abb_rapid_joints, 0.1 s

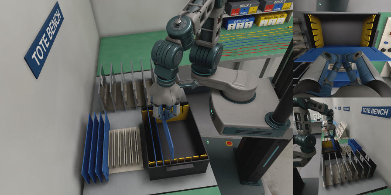R joints 20 -82 1 114 4 64 0, 379 223 216, 4 1 -100, 52 85 3, 4, tips 0 -11 157, 12 0 157, 0 12 157, -13 0 157. Torso joints 591. Base. Camera 347 710 795, 13 -70 -70, -99 -12 -7
MoveAbsJ [19.8,-81.5,0.9,113.8,3.5,63.6,0.0], vmax, fine, tool0;
g_MoveTo 4.2;
Set_thumb [0.0,-11.1,157.3];
Set_index [12.2,0.0,156.8];
Set_middle [0.0,12.1,157.3];
Set_ring [-12.7,0.0,157.1];
Set_torso [590.9];
Set_base [0.0,0.0,0.0];

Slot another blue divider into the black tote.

MoveAbsJ [19.4,-81.8,0.9,113.8,4.7,63.7,0.1], vmax, fine, tool0;
g_MoveTo 0.0;
Set_thumb [1.0,-0.1,151.3];
Set_index [1.2,0.0,150.7];
Set_middle [2.0,-3.9,148.3];
Set_ring [1.4,0.0,149.4];
